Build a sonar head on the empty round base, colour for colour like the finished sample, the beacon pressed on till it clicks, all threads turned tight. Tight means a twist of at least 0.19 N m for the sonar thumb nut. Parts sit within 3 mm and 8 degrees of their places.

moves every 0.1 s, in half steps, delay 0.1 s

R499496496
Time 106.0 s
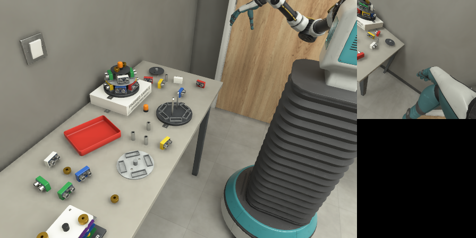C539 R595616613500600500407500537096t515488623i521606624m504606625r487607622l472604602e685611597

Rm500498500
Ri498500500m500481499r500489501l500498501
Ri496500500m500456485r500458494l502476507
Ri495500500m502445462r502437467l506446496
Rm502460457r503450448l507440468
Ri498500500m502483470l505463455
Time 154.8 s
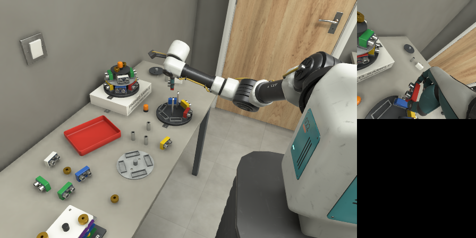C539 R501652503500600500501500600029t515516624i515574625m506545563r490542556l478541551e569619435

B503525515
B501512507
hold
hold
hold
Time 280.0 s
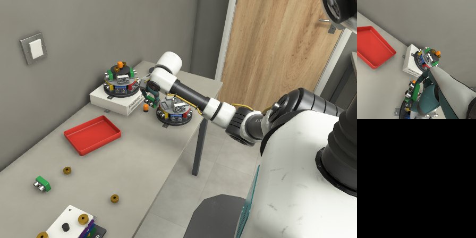C539 R484647464512599512429500571028t515517624i515575625m506545563r490542556l478541551e559621397

R554520579500550500500
R545530567502542500500
R532536546502530500500
R518538522502518500500
R506528507
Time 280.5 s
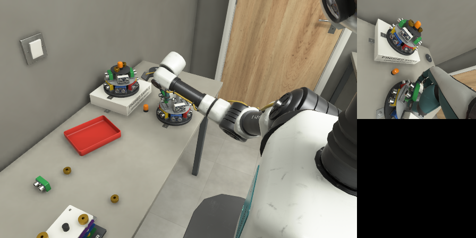C539 R496654482515599506460500592028t515517624i515575625m506545563r490542556l478541551e554618399

R501514498
hold
hold
hold
R506498499497502515500
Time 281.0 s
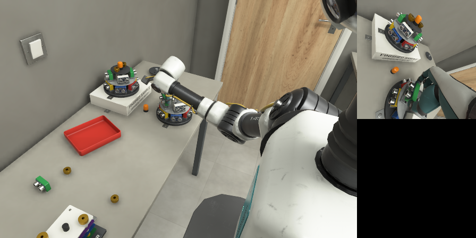C539 R496657483515599507462500592028t515517624i515575625m506545563r490542556l478541551e553619398

R510500498497502532500
R512500497498502535500
R509502496498500527500
R505502497497500515500
R503502497
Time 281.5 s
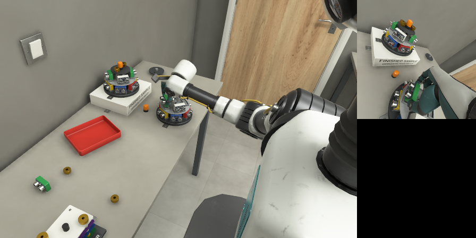C539 R498658483494600505464493593028t515517624i515575625m506545563r490542556l478541551e566617400

R503500497500500502500
R505498497501500498500
R501498496501500487500
R493500496502500475500
R486504495502500473500
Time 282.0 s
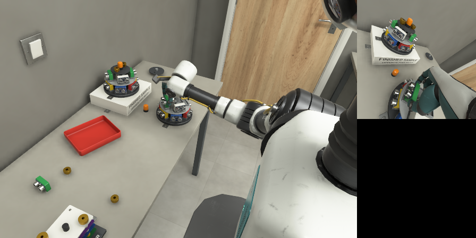C539 R498659482498600505463495593028t515517624i515575625m506545563r490542556l478541551e567617400

R487506497502500475500
R491508498502500483500
R496506499500502490500
R500502498
R501496498
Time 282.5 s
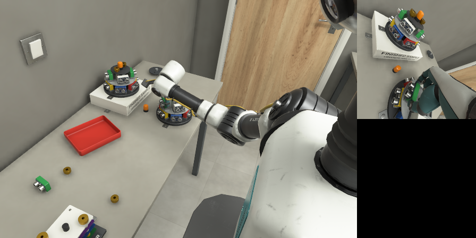C539 R496661483514599505464500593028t515517624i515575625m506545563r490542556l478541551e553621397

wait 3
Rt500506499i500494499
Rt500501500i500499500
Rt500498500i500502500
Rt500496500i500504500
Rt500494500i500506500m500499503r500499502l500499502
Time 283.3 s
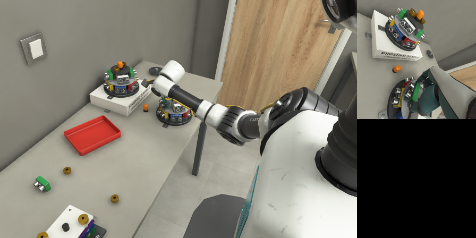C539 R496661482514599506464500593030t515516624i515576625m506545563r490542556l478541551e552621397

Rt500496500m500499507r501497503l500499504
Rm500498507r500499506l500499503
Rm500500506r500500504l501499505
R499488496m500500505r500500503
R499472496502500500500t500501500r500500502l501499504
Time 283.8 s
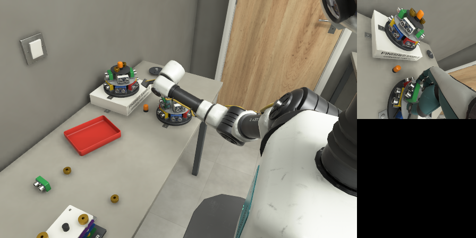C539 R496661482514599506464500593037t515511624i515582625m506543570r490540561l478540556e552621397

R490458484501498498500t500501500r500500502l500500502
R474454463502498493500r500500502
R456462439503496489500r500500502
R439478418506496484500r500500502
R434492413506496484500
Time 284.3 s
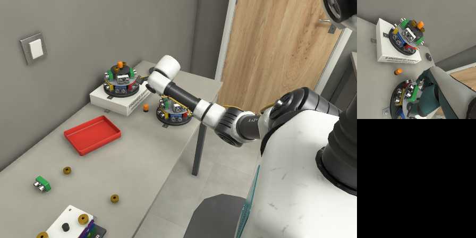C539 R491653476518598508462500593037t515511624i515582625m506543574r490540565l478539559e550622395

R437500419506496484500
R454504437505496488500
R466506453502498491500
R480502470501498496500
hold
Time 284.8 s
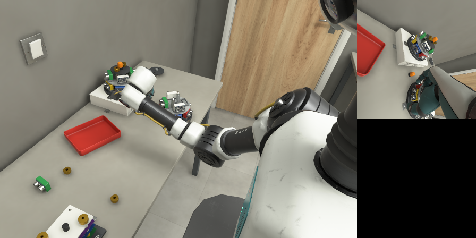C539 R478654458529595513459500591037t515511624i515582625m506543574r490540566l478539559e535629382

hold
hold
B500500503
B500498513
R499496496 B499496528
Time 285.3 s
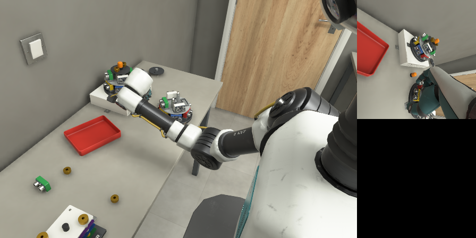C539 R476654456530594514458500591037t515511624i515582625m506543574r490540566l478539559e533630381

B498494542
B498492552
B498490562
B498490569
B498489573
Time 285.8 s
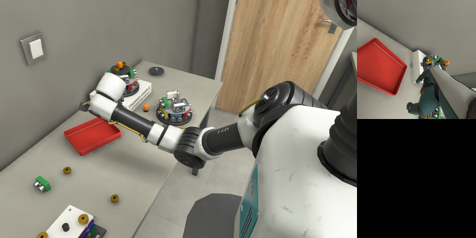C539 R448654444527594519442500581037t515511624i515582625m506543574r490540566l478539559e521630380

R501496498502500500500 B498489573
R501496498 B498490571
B498491564
R503496495500500500500 B498492556
B499493546
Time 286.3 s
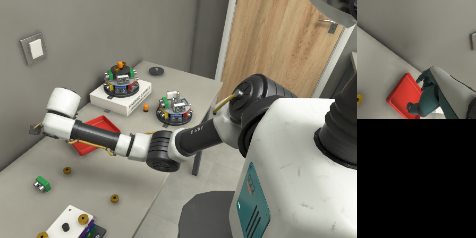C539 R415654418521594526423500564037t515511624i515582625m506543574r490540566l478539559e501630375

R502496500 B499495532
B499497518
hold
hold
hold
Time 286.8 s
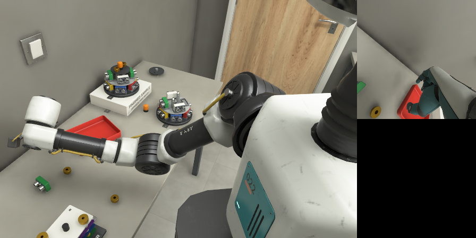C539 R406654408519594528418500557037t515511624i515582625m506543574r490540566l478539559e493630372

hold
hold
R500500484502500500500t500497500i500503500
R498504466505498497500
R497512445507498494500
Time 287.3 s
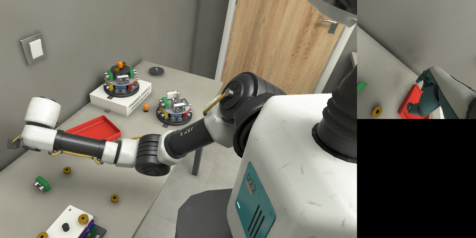C539 R406654406519594528418500557039t515510624i515584625m506543574r490540566l478539559e493630371

R495516429511498493500
R493522413513498493500
R491524403514496490500
R492528409512496491500
R495530427511498493500
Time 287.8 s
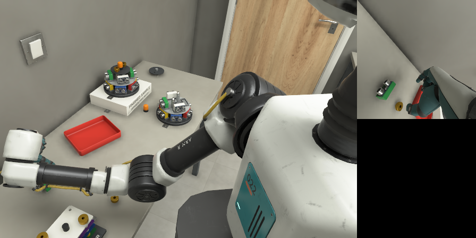C539 R404660387525589538416500555041t515509624i515585625m506543574r490540566l478539559e491632353

R498530451
R500526473504500499500
R502516489
hold
hold
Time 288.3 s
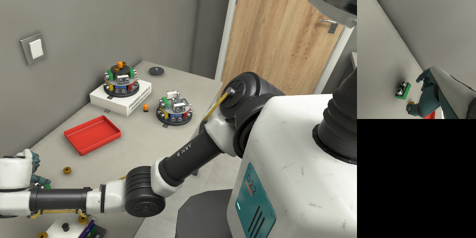C539 R403667378527587542416500554041t515509624i515585625m506543574r490540566l478539559e490632344

hold
R502508501500498500500
R501520504500496500500
R500530502
R502530500
R501526498
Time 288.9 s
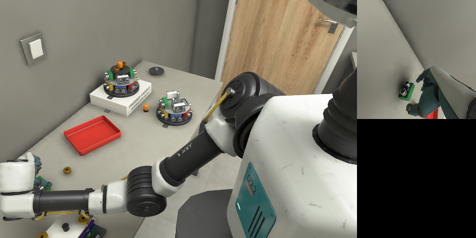C539 R403672378526587543415500553041t515509624i515585625m506543574r490540566l478539559e491633344

R502518500
R501508498
hold
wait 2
Rt500506500i500495500
hold
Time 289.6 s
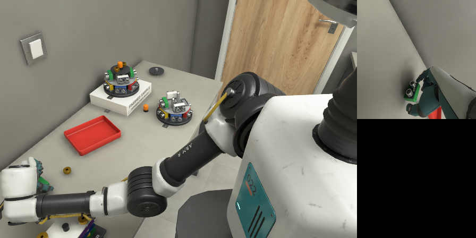C539 R403676378526587543415500553041t515509624i515585625m506543574r490540566l478539559e491633344

Ri500495500
Rt500504500i500495500
Ri500495500
Rt500503500i500495500
Rt500499500i500498500
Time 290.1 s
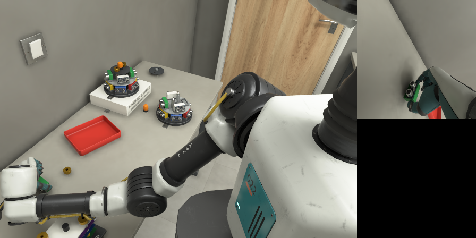C539 R403676378526587543415500553030t515515624i515577625m506543574r490540566l478539559e491633344

Rt501504500i501496500
Rt501509499i501492499m500500498r500500497l500500498
Rt501512498i501489498m500500497l501500497
R504488499500498500500m500500497r500500497
R505472497500496500500t500512498i501488498m500500497r500500497l501501497
R512456491500486500500m500500497r500500497
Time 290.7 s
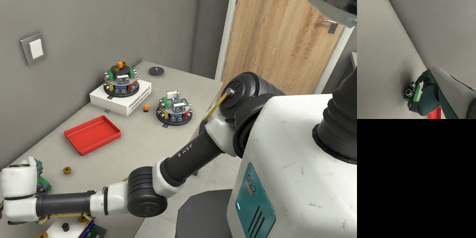C539 R403675378526587543415500552027t515517624i515575625m506543571r490540563l479539557e492633344

R524446482500470500500m500500497r500500497l500500498
R537442473500452500500m500500497r500500497l500500498
R547440466500438500500
R551442465500432500500t501512498m500500497r500501498l500501498
R555446462500428500500
